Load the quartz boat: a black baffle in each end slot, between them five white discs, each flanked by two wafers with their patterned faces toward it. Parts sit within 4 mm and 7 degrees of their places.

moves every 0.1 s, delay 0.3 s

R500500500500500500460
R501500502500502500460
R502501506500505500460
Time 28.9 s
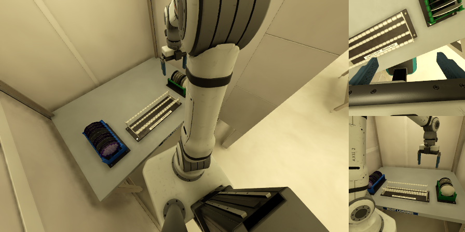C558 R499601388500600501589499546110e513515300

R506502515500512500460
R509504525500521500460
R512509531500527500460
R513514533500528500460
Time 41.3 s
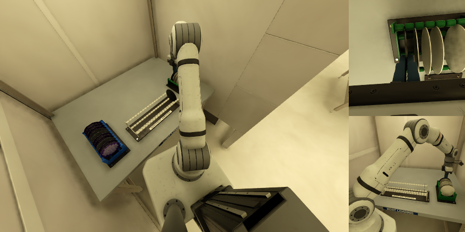C558 R501645442500600501574500432001e509550356

hold
R501495500
R501488500
R501472500
R500455500
R499445500
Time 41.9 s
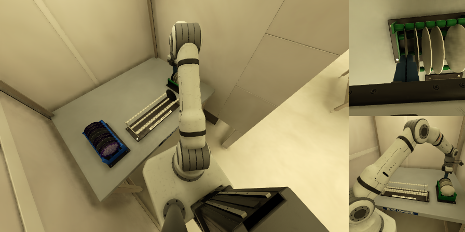C558 R501644442500600501573501432000e509549355

R499445499
R496453493500497500500
R491462484500493500500
R483474469500487500500
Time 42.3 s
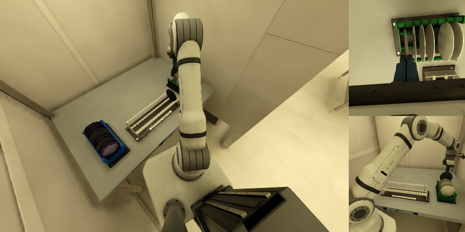C558 R501626442500600501574500432000e509544351

R475485455500482500500
R470493446500478500500
R468497442499477500500
R468499441499476500500
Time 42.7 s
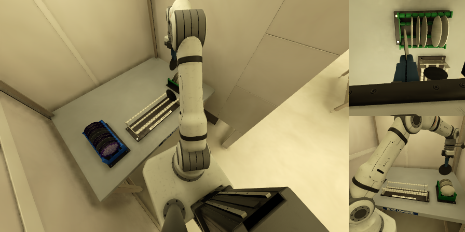C558 R496613433500600501582501442000e507534339

R468500442499476500500
R468500442500476500500
R468500442500477500500
R468499441499477501500
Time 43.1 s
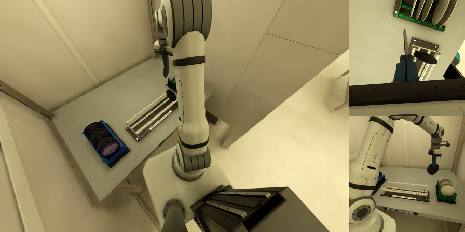C558 R483612410500600501596500472000e504523321

R468499442499476501500
R468499442499476500500
R467500442500476500500
R467499442500477500500
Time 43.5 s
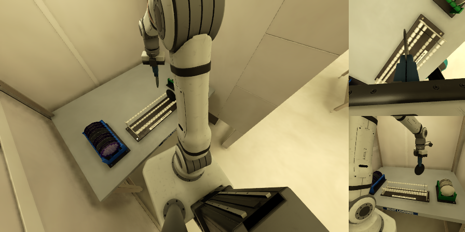C558 R470612386500600501600500505000e504517305

R468499442499477500500
R468500443499476500500
R467501443499476501500
R469507446499478501500
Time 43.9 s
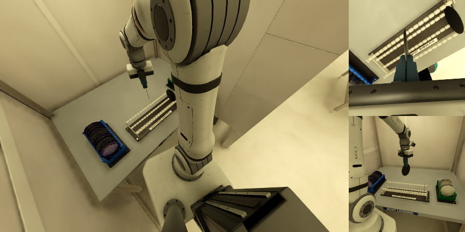C558 R456612363500600502593499538000e506514292

R472515450499480500500
R479528464499485500500
R487539479499491500500
R494544492
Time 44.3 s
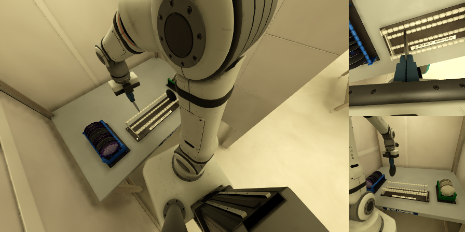C558 R444614340500600501576499565000e507514286

R498543498
R500536499
R500528500
R500518500
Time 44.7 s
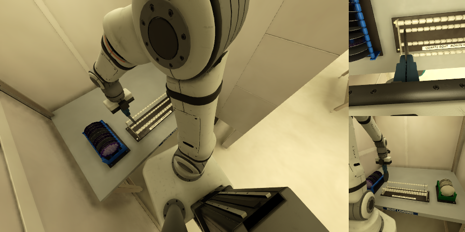C558 R439629332500600500568500574000e499515290

R500509500
R500503500
hold
hold
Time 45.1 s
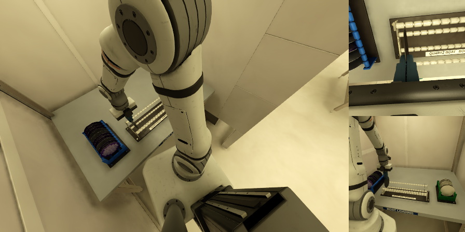C558 R439640332500600500568500574000e495517294

hold
hold
R500501500501501500500
R500504500501503500500
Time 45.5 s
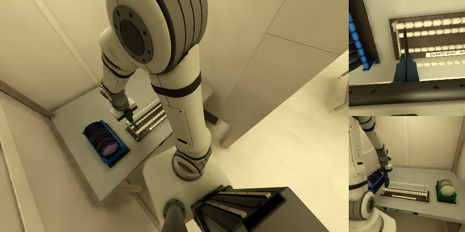C558 R439640332500600500568500573000e494517294

R500505499500503500500
R499506500
R499506500
R500506500
R500506500
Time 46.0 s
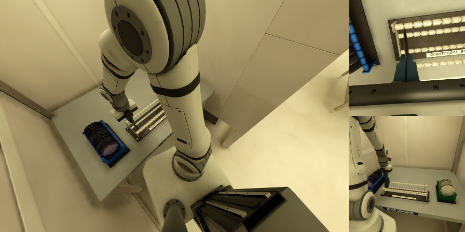C558 R439642331500600501570500571000e493517295

R500506501
R500505501
hold
hold
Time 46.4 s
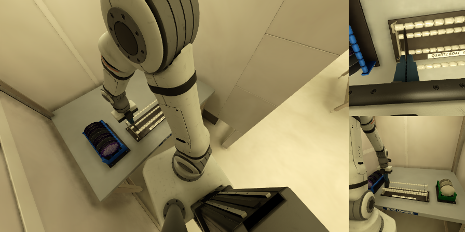C558 R438644332499600501570500571000e491518296

R500500500500500500500
hold
hold
hold
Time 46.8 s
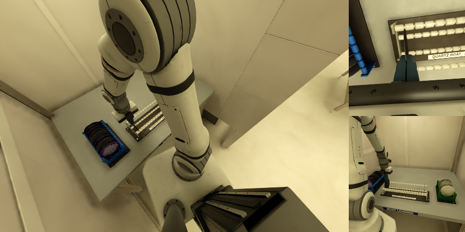C558 R438645331499600500570500571000e491518296

R500499500500500500510
R500499500500500500509
hold
hold
hold
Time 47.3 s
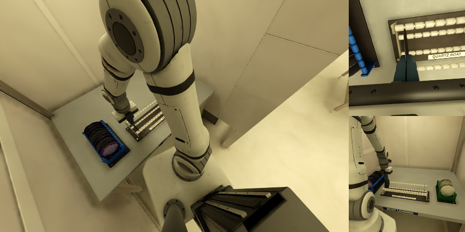C558 R438645331499600500570501571000e491518296

R500496500
R501490501501500500500
R502479501501501500500
R503468502
